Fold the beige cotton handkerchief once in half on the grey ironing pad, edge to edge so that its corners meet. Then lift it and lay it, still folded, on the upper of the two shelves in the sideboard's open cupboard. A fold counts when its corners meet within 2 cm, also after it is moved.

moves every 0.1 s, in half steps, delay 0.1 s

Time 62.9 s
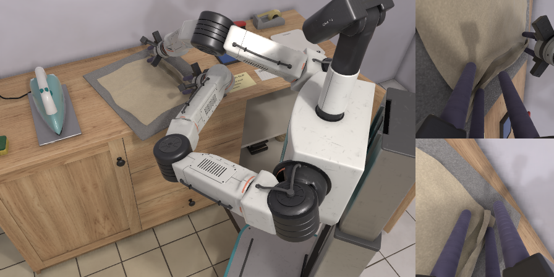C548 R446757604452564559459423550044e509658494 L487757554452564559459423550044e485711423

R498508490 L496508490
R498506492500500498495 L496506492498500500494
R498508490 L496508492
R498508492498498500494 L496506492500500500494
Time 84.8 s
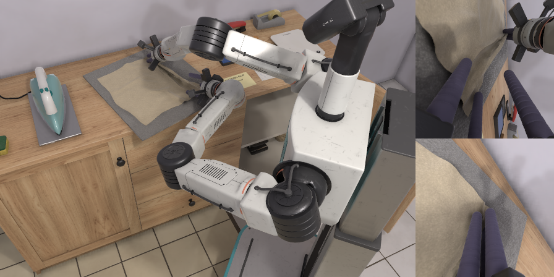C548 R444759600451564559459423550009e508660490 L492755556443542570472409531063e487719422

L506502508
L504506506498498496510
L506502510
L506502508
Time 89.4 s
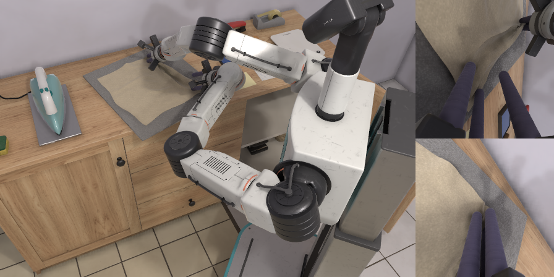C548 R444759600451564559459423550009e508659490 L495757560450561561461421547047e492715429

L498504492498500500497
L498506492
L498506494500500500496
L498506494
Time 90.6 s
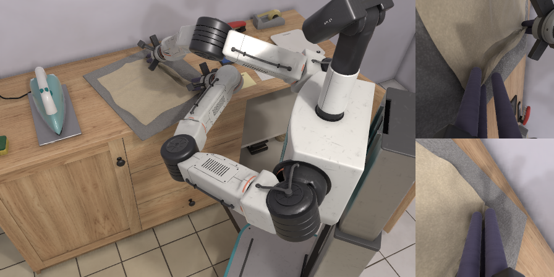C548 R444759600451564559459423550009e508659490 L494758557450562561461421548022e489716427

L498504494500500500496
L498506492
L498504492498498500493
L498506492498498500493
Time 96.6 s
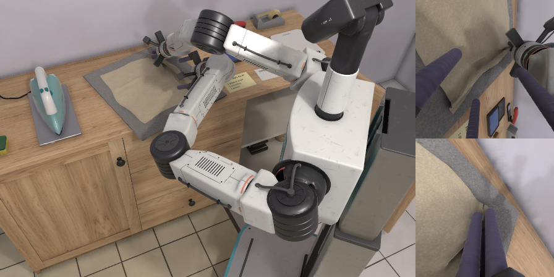C548 R449757604451564559459423550009e510656494 L486743554450562561461421548102e483708423

Re509486526
R502500496 L500498498500500500511
R502496498 L502498498
hold
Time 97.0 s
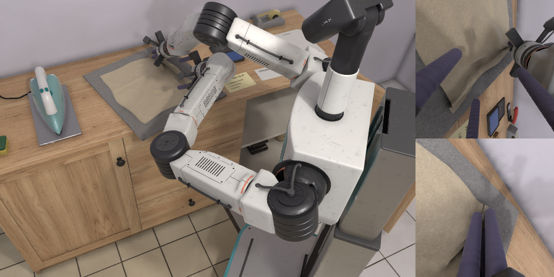C548 R449757604451564559459423550009e512653497 L486743554450562561461421548102e483708423

hold
hold
hold
hold
L500494498500500500460
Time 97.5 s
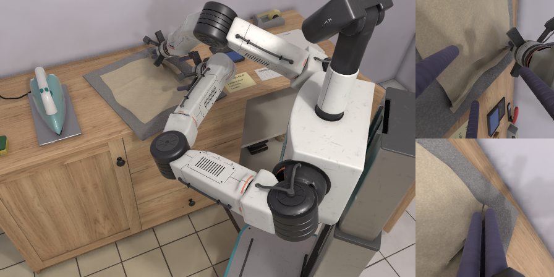C548 R449757604451564559459423550009e512652497 L486744554450562561461421548113e483708423

L500496500502500502460
L502500502502498502460
L506506502502498502464
L506504504504498504500
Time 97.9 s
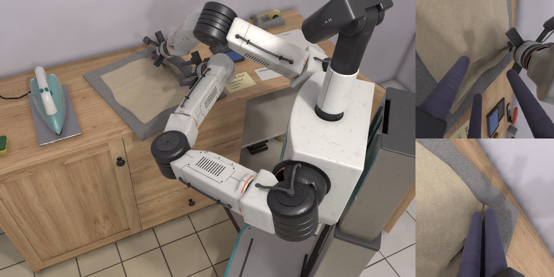C548 R449757604451564559459423550009e512653497 L486744555449561561461421547067e484708424

L506506504504496504500
L506506504
L504504504504498504500
L504504502504498504500
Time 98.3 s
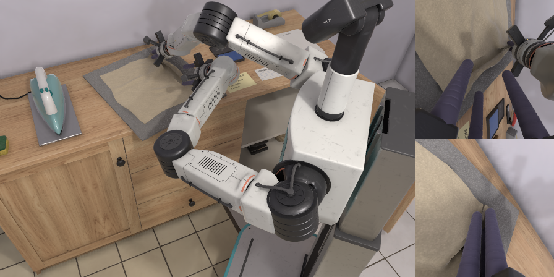C548 R449757604451564559459423550009e512653497 L487745556447558561462419544058e485709425

L504504502504496504500
L504504504
L506506504502498504500
L506506504504498504500
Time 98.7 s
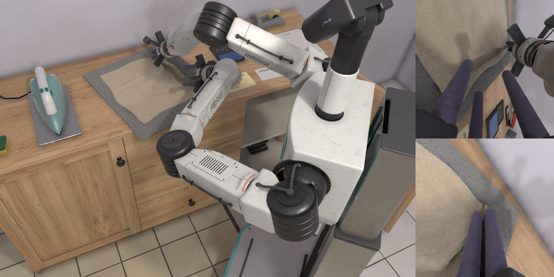C548 R449757604451564559459423550009e512653497 L488747557444555562463417541058e487710426

L506504504504496502500
L506504504504496502500
L506504502504498504500
L504506500
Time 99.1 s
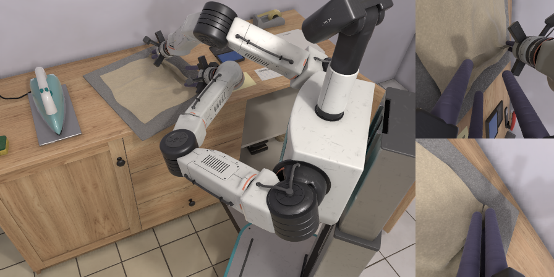C548 R449757604451564559459423550009e512653497 L489749559442553562464415538058e489712428

L502506500502498502500
L502506502502498502500
L504508502
L504508500502500502500
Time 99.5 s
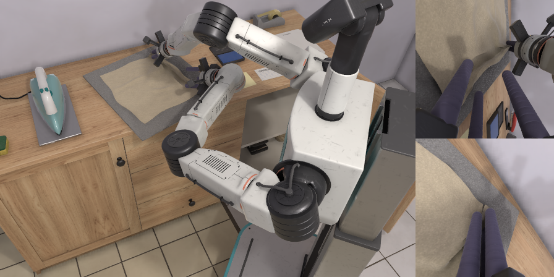C548 R449757604451564559459423550009e512653497 L489751559440550562465414536058e490713429

L502508498
L502508498500500500500
L500508498
L502508498
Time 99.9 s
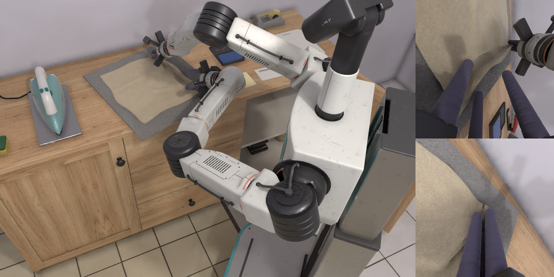C548 R449757604451564559459423550009e512653497 L490753560440550562465413536058e491714429

L502508496
L502508496
L500508498
L500508498
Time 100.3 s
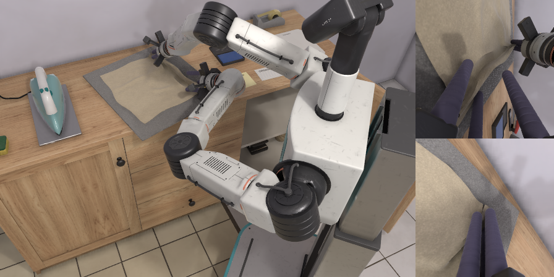C548 R449757604451564559459423550009e512653497 L490756559440550562465413536058e491716429

L502510498
L500498498
hold
hold
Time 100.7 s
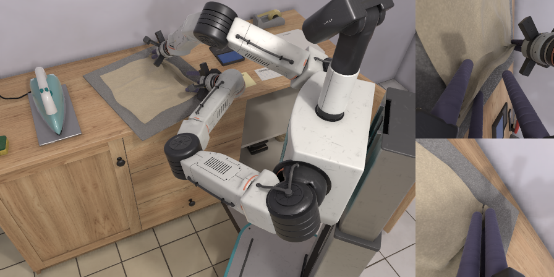C548 R449757604451564559459423550009e512653497 L490756559440550562465413535058e492716429

hold
hold
L502498498
L502500498
L502504496
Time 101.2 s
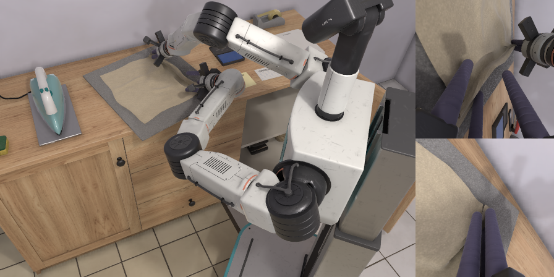C548 R449757604451564559459423550009e512653497 L490756560440550562465413536058e492716429

L502506496
hold
hold
L500506496498500498497
L500508494498498498493
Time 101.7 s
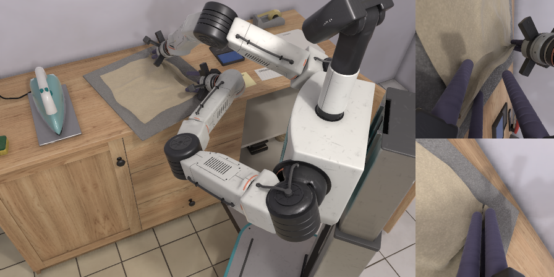C548 R449757604451564559459423550009e512653497 L490756560439549562465413535057e492716429

L500508492
L498506492498500500494
L498506492
L498506492498500498496
